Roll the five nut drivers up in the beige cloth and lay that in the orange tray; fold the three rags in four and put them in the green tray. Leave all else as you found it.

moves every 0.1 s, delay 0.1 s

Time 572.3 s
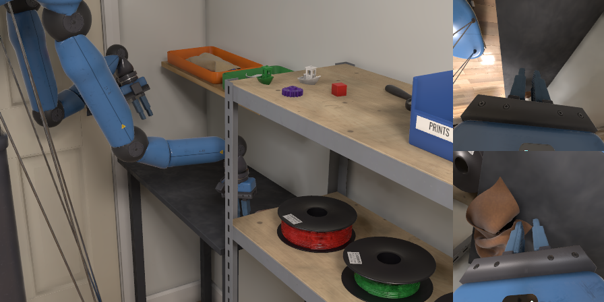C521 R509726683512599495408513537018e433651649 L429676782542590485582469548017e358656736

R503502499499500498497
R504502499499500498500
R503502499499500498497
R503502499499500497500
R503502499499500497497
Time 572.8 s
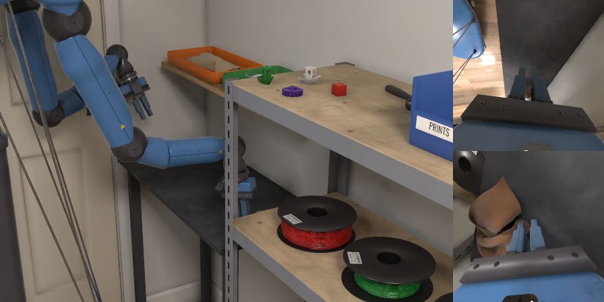C521 R510726683514599494408516536013e433651649 L429676782542590485582469548017e358656736

R503502499499500497500
R503502499499500497497
R504502498499500497500
R503501499499500497497
R502501499499500497500
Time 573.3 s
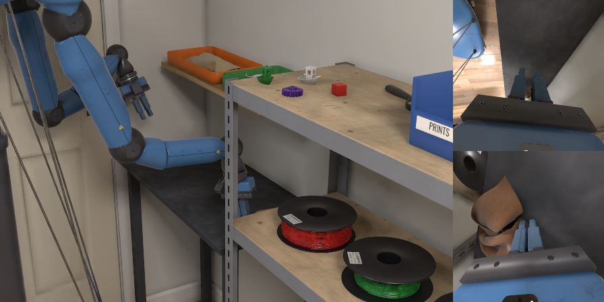C521 R511726682519598492409521536001e431652649 L429676782542590485582469548017e358656736

R502502499499500497500
hold
hold
hold
hold
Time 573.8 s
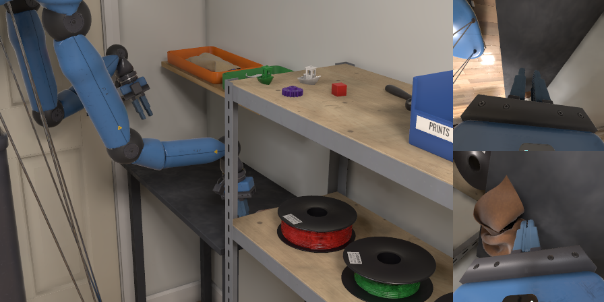C521 R511726682522597491410524536001e431652648 L429676782542590485582469548017e358656736

hold
R501501499500500500497 L501500499501499500509
R501499499500500501500 L501500499503498500500
R500495499501500502500 L502500497505497501500
R499491500501500502500 L502500496508496501500
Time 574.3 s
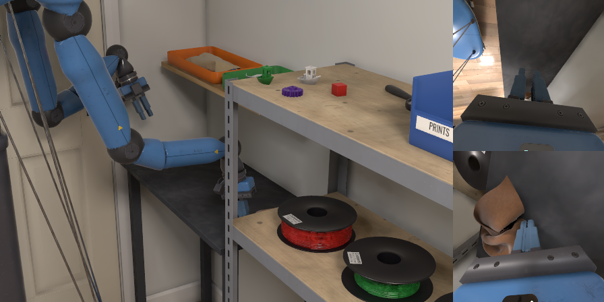C521 R511725682521597492409522536001e431652648 L430677782542590489581468549017e356657734

R498488501501500503500 L501501495510494500500
R497485501502500503500 L501501494511493500500
R495483502502499502500 L502501492510493500500
R494483502502497502500 L503501491508493498500
R494481504503495500500 L504501490505493496500
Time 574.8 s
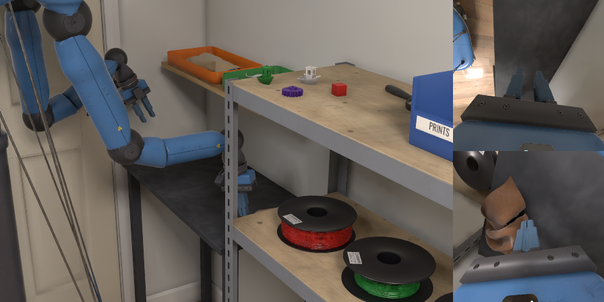C521 R509718683516599495408517535000e430652647 L431677779542590510575459551026e349657726

R492479505504493498500 L504502489501493494500
R489478506504491497500 L504502488498494493500
R489476507505490496500 L504501486495495491500
R489476507505490495500 L505502486494495490500
R488476507505489494500 L506503486494496491500
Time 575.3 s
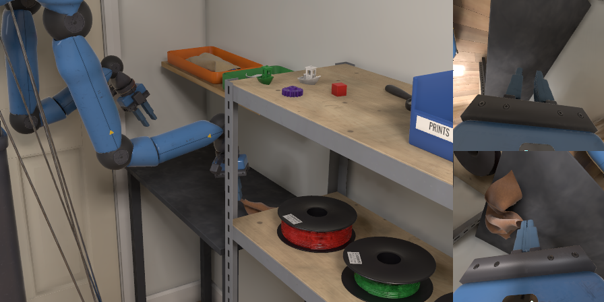C521 R504705686522597506404520522000e421655643 L433678772552584514563452561026e341657720

R488476508504489493500 L506503485493497491500
R488475509503490492500 L505503484492497491500
R488474511502490491500 L504503484491498492500
R487474511502489490500 L505504483491499492500
R486473512501489488500 L505504483490500491500
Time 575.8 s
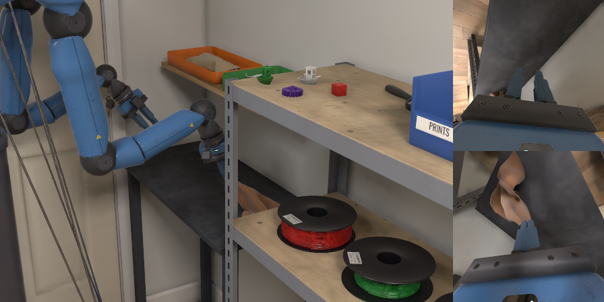C521 R498691691534592517406534504000e411657638 L436680763564576505551452572026e334655716

R487472512501490487500 L505504482490501492500
R487472512501490488500 L505504483490501492500
R487472512501490488500 L505505483490500492500
R487473512501490488500 L504505483490500493500
R488472512500491488500 L504504482489501493500
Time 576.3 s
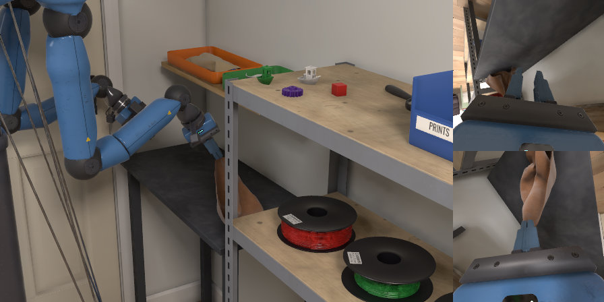C521 R490675698551582527418555486000e403657633 L439683753575566491544460580026e330654713

R488473512500492489500 L504504482488501493500
R489473511501493489500 L504504482488501494500
R491473510501494490500 L504504482488502496500
R492473509500495491500 L504503482488502497500
R493474509500496492500 L503504482487502497500
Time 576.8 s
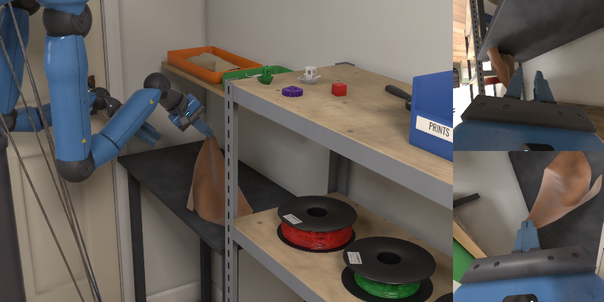C521 R484660704562570535434571476000e401657630 L441685743581554476543475587026e328653712

R493474509501496492500 L503504482487502497500
R494475508501496492500 L503503483487502497500
R494476507500497492500 L502503484488502498500
R494480507500498493500 L502503486490502498500
R495484505501498495500 L502502489492502498500
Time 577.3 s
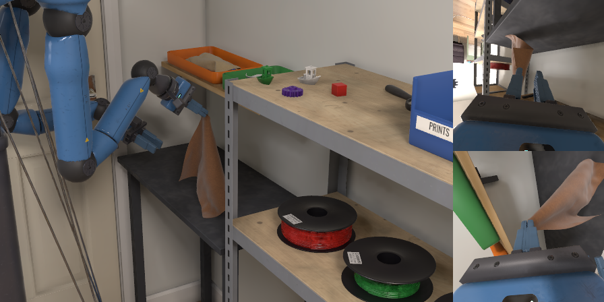C521 R480646708570560540447580473000e402657631 L443687734582542461545494589026e329654713

R497489503501498497500 L501501493494501499500
R499493502500499498500 L500501495
R499496501 L500500497498500500500
R499499501500500499500
R500500500
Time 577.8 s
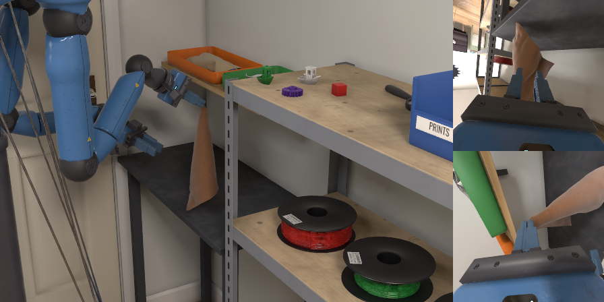C521 R479642710572556542451583472000e403657632 L443688731582538457546501589026e329654713

hold
hold
hold
hold
hold
